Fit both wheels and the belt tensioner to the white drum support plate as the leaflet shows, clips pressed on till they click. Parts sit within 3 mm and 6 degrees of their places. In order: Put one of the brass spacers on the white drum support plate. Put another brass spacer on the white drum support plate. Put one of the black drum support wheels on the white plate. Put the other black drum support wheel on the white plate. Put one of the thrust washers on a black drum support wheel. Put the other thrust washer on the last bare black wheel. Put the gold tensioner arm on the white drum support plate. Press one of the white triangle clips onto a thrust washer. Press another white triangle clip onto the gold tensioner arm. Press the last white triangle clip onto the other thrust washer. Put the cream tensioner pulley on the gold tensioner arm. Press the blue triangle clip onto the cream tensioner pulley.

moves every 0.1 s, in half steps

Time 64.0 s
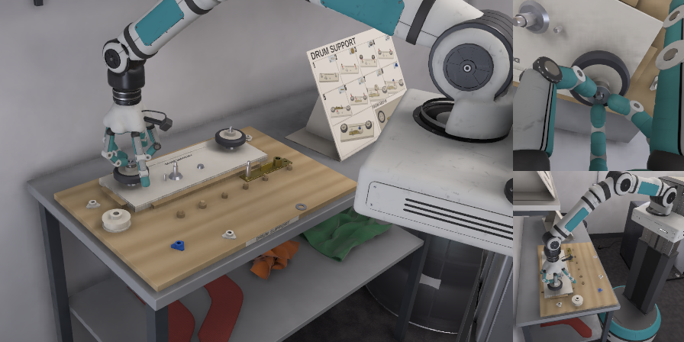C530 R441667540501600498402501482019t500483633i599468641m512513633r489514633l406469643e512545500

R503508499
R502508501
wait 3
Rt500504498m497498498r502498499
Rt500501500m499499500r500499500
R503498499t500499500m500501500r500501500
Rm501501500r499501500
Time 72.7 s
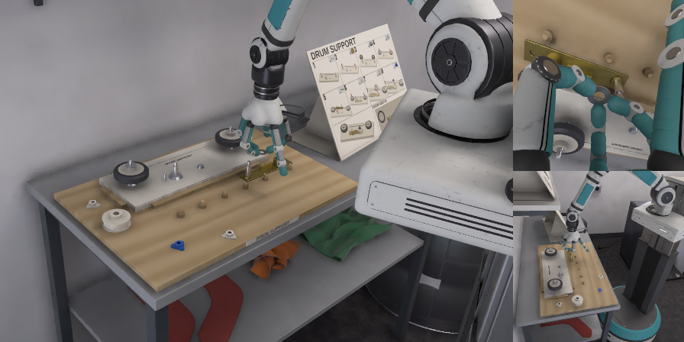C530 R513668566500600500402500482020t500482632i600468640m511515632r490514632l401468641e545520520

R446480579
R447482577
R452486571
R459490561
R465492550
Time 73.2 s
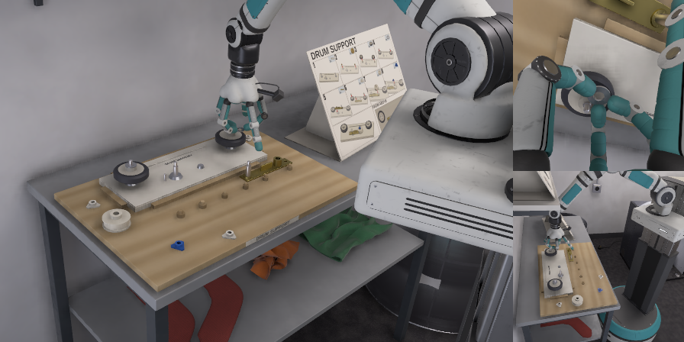C530 R499664586500600500402500482020t500482632i600468640m511515632r490514632l401468641e541531525

R475496537
R483500523504500502500
R493502510
hold
hold
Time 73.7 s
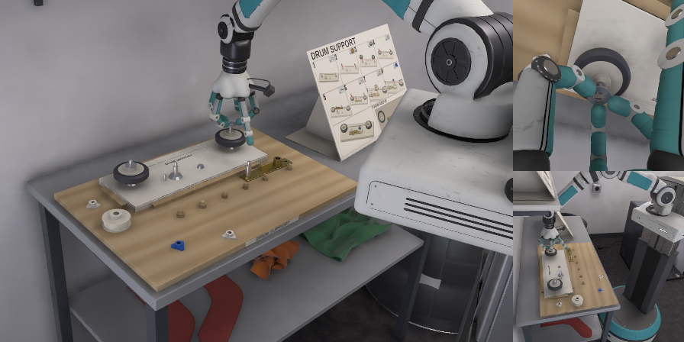C530 R495664592500600501402500482020t500482632i600468640m511515632r490514632l401468641e540537526

hold
hold
hold
R499496497
hold
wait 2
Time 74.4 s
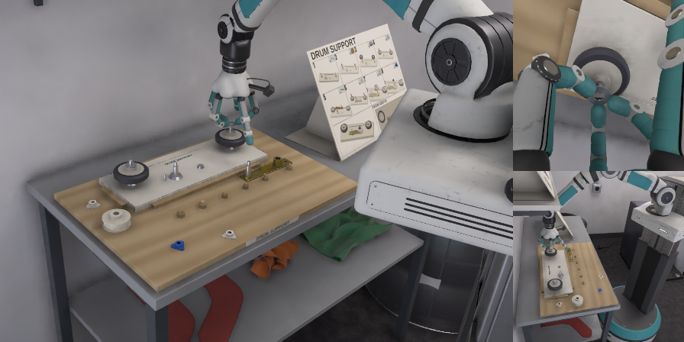C530 R495664592499600502402500482020t500482632i600468640m511515632r490514632l401468641e540536526

R502500496498500499500
R502502494497500497500
R504504495497500497500
R503506497
R501506498498500499500
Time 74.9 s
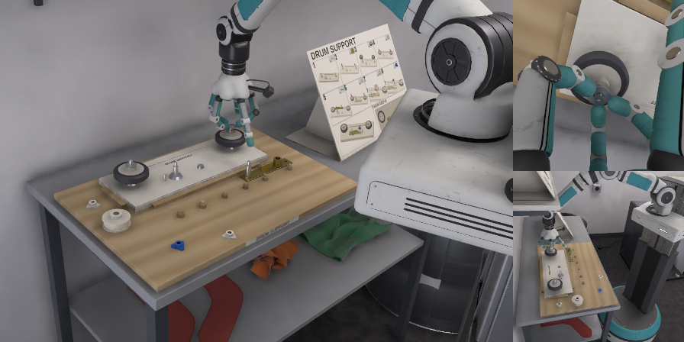C530 R495666591501600499402501482020t500482632i600468640m511515632r490514632l401468641e540538526

R501506498
R501508498
R502510496
R502508496t500506496m498496498
R501506498
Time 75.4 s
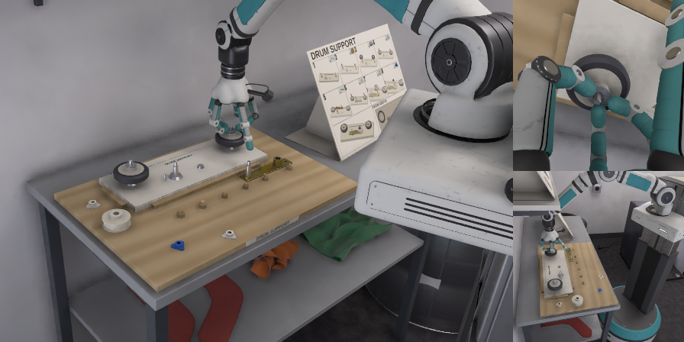C530 R495668591502600499402501482020t500482632i600468640m511515632r490514632l401468641e539540527

R503506499
hold
hold
R501502498
R501500498
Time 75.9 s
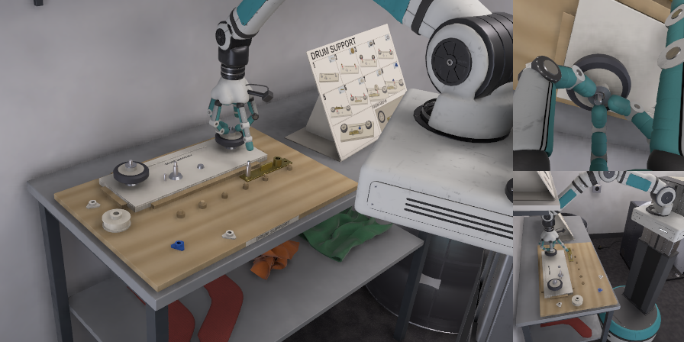C530 R495669591502600499402501482020t500482632i600468640m512515633r490514632l401468641e539541527

R501498498m497496497r501496498
hold
R500500500
R502502501
R503504499
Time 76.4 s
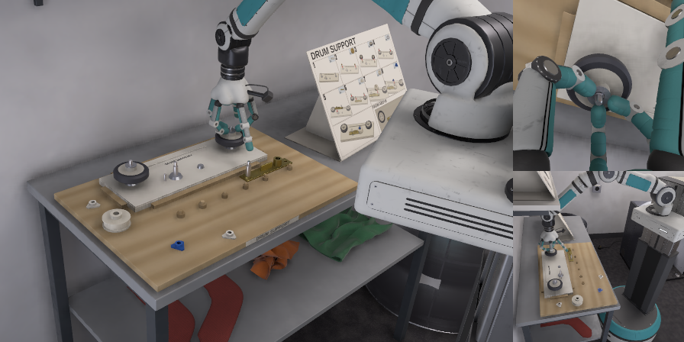C530 R495669592502600499402501482020t500482632i600468640m511515632r490514632l401468641e539541527

hold
hold
Rt500504497m499497498r501497498l499500500
R501496498t500501500m500499500r500499500
R501490498t500499500m500501500r500501500
R502482496m501501500r499501500
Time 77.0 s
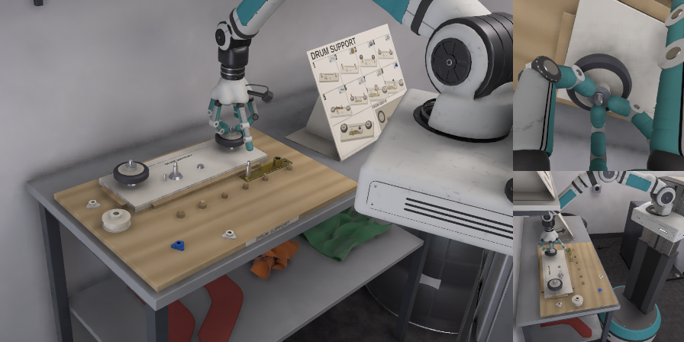C530 R495668592502600499402501482020t500482633i600468640m511515632r489514632l401468641e539541527

R507476494t500498500l501500501
R514470493502500501500t500496500i505498496m502503500r497504500l494498496
R520466489t500496500i509497493m502503500l491497493
R523464488501500503500i509497492m502503500l494498495
R521470487i507498494l496499497
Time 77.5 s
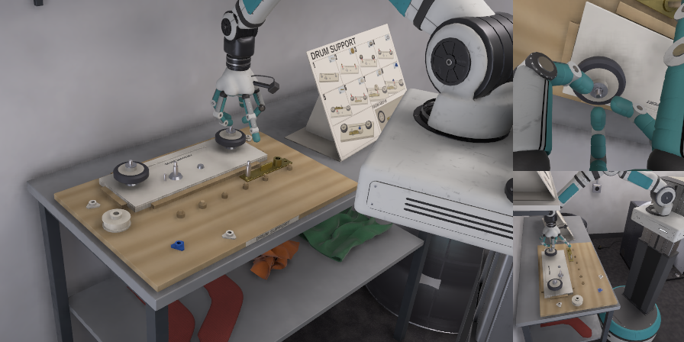C530 R499661590501600500402501482029t500477632i608465634m513518632r487518632l396466637e542532525

R517476490l496499497
R509486495i506498494
Ri504499496r500501500l496499496
Ri504499496l496499496
Ri502499498
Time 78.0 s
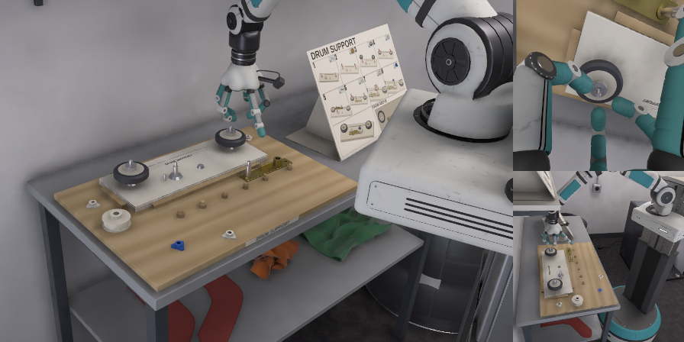C530 R501658589500600500402500482031t500477632i609465633m514519632r486519632l393465634e543529524

Ri504499497r500501501l493498494
Rt500492507i500500499m505506507r495506507l497499497
Rt500475515i491503507m517523516r483523516l507502505
Rt500450515i481506512m529540515r471540515l518505511
Rt500448507i479507513m529541507r471541507l519506511
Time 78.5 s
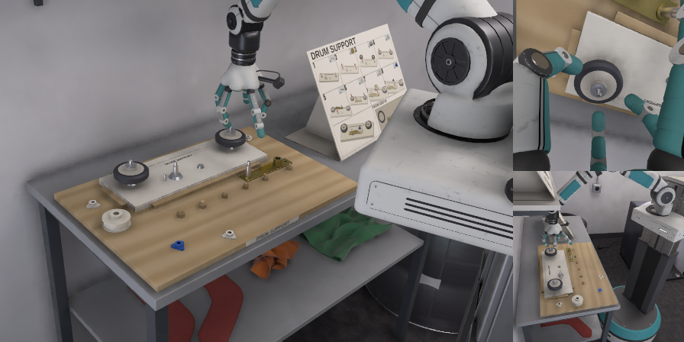C530 R501658589500600500402500482085t500449648i601467639m530541648r470541648l400468640e543529524

Rt500464499i484505508m523532498r477532498l514505506
Rt500481497
Rt500492498l503501501
hold
R503498497502498501500t500505500i498501501m499499500r501499500l503500501
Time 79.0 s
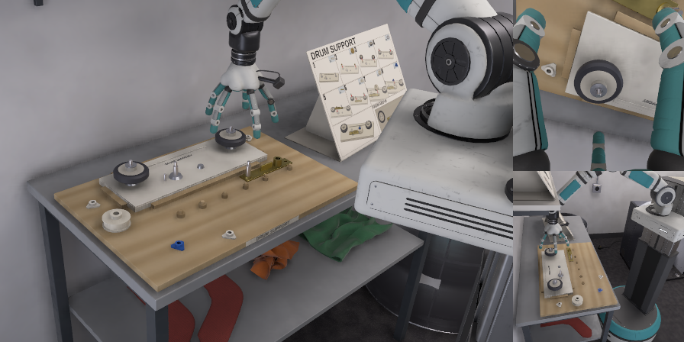C530 R501658589500600500402500482158t500410647i586472646m553572647r448573647l414472646e543529524

R513494495507490505500t500510500i495502500m497495500r503495500l506502500
R527492492516478509500t500511500i492502500m495493500r505493500l509503500
R542488490524466510500t500509500i490503500m494492500r505492500l509503500
R549486486530458511500t500506500i490503500m494492500r506492500l509503500
R554486486534454508500t500504500i496501500m497497500r502497500l504501500
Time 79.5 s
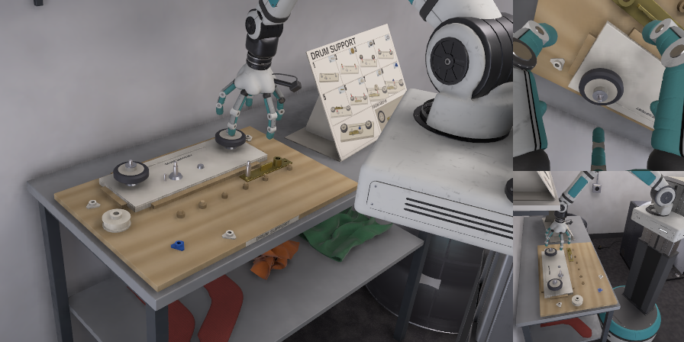C530 R508656588491598515409498459137t500425647i574476647m545562647r455562647l426476647e549518521

R558486486536452502500i496501500m498497500r502497500l504501500
R559486484536450498500t500498500
R558486486533452495500t500500499
R553486488528458490500t500499499i498501500m498498500r502498500l503501500
R548488490523464488500t500505501i492503501m495493501r505493501l508503501
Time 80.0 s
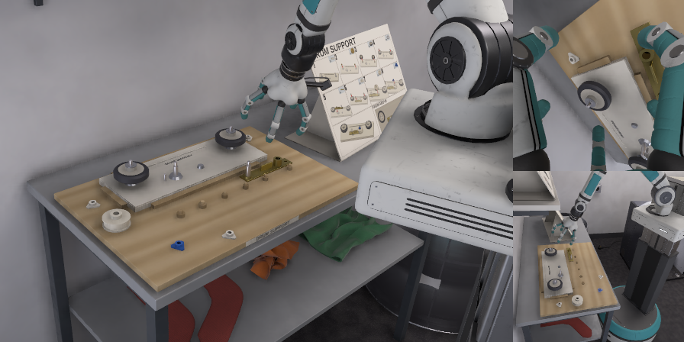C530 R523653585481590538435517426131t500426647i570477647m543559647r457560647l431477647e557507516

R538492492516472489500t500499500i501500500m500500499r500501500l499500500
R528494495510482491500t500501500i502499500m501502500r499501500l498499500
R517496496504490495500t500499499i503499499
hold
hold
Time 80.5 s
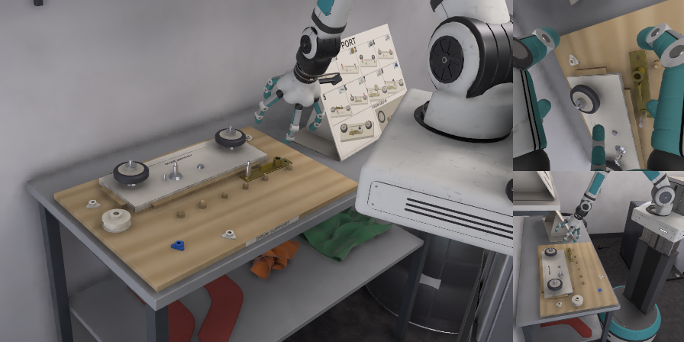C530 R529652584480588542449528418129t500427646i569478647m543559647r458558647l431477647e561505516

hold
R495510511506502502500
R488524523511500505500
R486536527513500506500
R488540523515500506500
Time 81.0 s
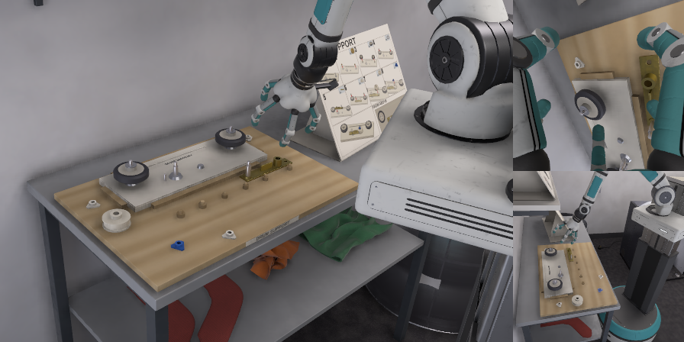C530 R527656588478585548448531420130t500427646i569478647m543559647r457558647l431477647e558511520

R492536514511500505500
R498530506506500502500
R500524500
R501518498
R501512498
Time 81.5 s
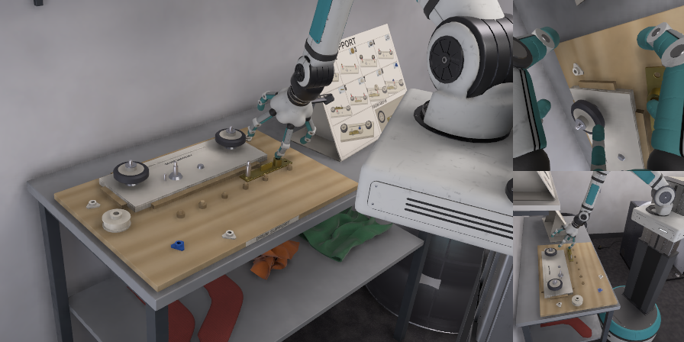C530 R525665591476582552447534422130t500427646i569478647m543559647r457558647l431477647e556518525

R501508498
hold
R501504498
R500504496
R498502490502500501500m502501499
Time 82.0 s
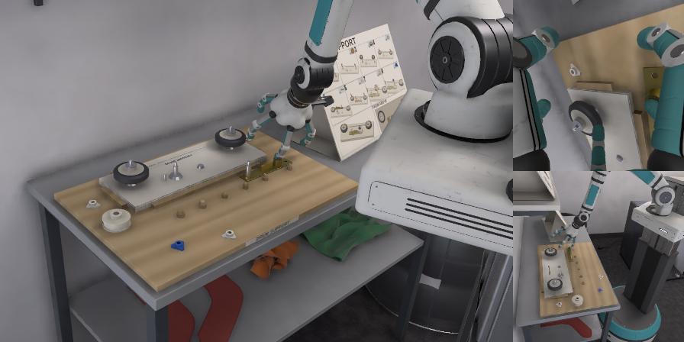C530 R525666590476582551447533422127t500427646i569478647m541557647r457558647l431477647e556519525

R494502484m503502499
R492502479501500503500m503504499
R493500480
R496498485m504508499
R498490490m505509499
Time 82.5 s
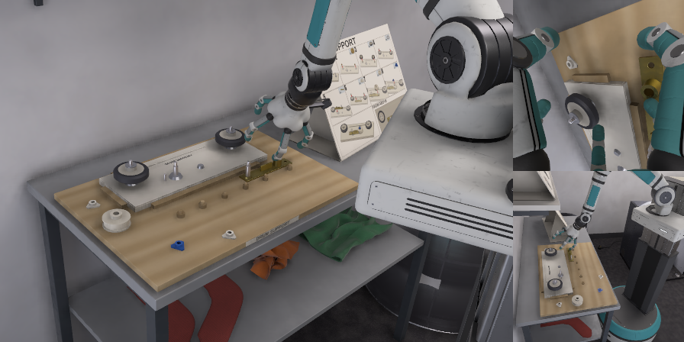C530 R523665587475582551447533422128t500427646i569478647m542556646r457558647l431477647e554518524

R501484492m505510499
R506484487498506506500m501502500
R510488476496512509500m498498501
R515492465494520513500
R516496459494524515500
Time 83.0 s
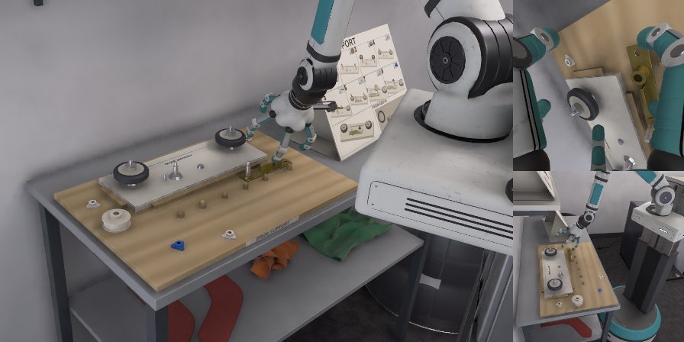C530 R525663581475582551436526427130t500427646i569478647m544560647r457558647l431477647e555515521

R515502461494522515500
R515508465494520513500m499499500
R510514476495516511500
R506518485497510507500m500499500
R504512491497504503500
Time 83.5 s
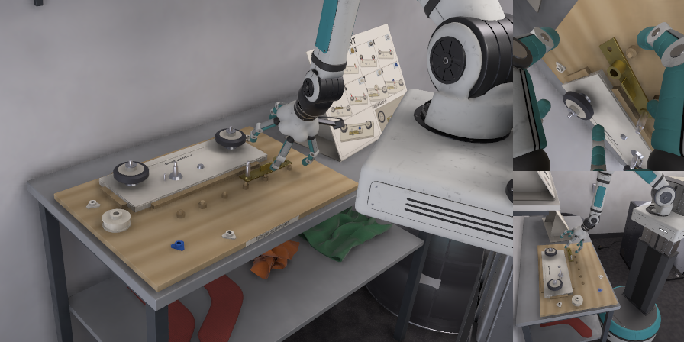C530 R528666574474582551425516436130t500427646i569478647m543559647r457558647l431477647e554515522

hold
hold
R489490510498506504500
R475482522496510509500
R463476530494514513500
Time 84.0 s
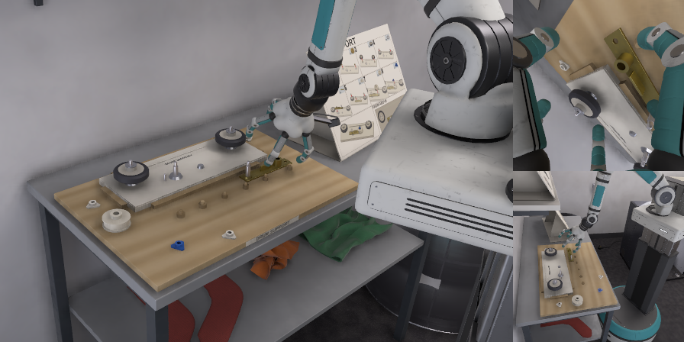C530 R524664577473582551421511440130t500427646i569478647m543559647r457558647l431477647e554515521

R460476533494516513500
R462478532494516513500
R467486527493514510500
R476500520494510508500
R486514512498506506500
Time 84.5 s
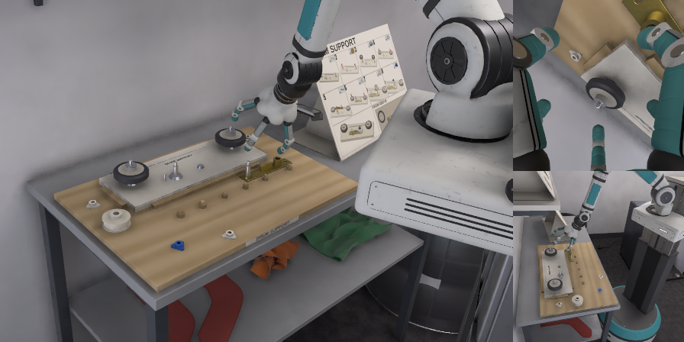C530 R515662585472582550413500450130t500427646i569478647m543559647r457558647l431477647e552515520

R496520505
R500518500
R501514498
R501510498
hold
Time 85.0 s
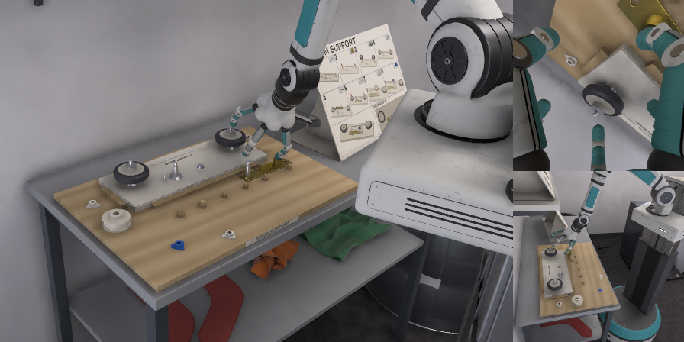C530 R514666585472582550413500451130t500427646i567478646m543559647r457558647l431477647e550519522

R501504498
R498504495i503500500
R496502489501500503500
R495502482500500504500i504501500
R493500480
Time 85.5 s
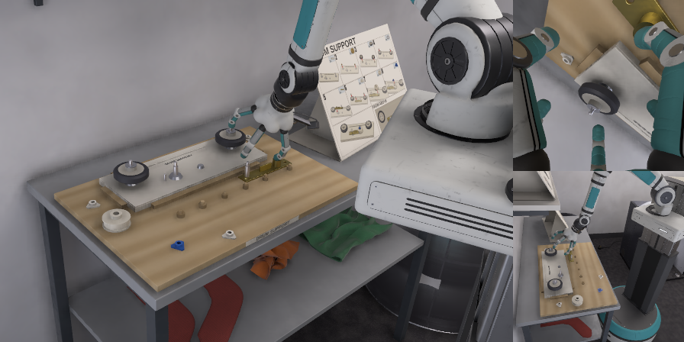C530 R513666583471582550413499451130t500427646i567476647m543559647r457558647l431477647e549519522

R495498481i504502500
R496494485499500502500i505503500
R498488490
R504484491500496500500i504502500
R514484478504490495500
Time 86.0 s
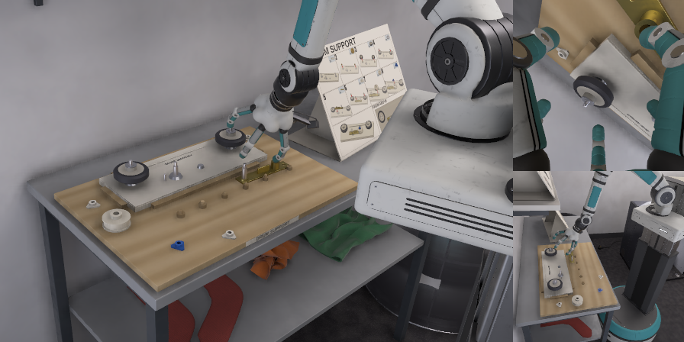C530 R513664580470582549414499449130t500427646i572478647m543559647r457558647l431477647e549517520

R521488466506486492500i500500499
R525496456507482490500i498499500
R527502457507480488500
R521514466507484490500i498499500
R513520480505488493500
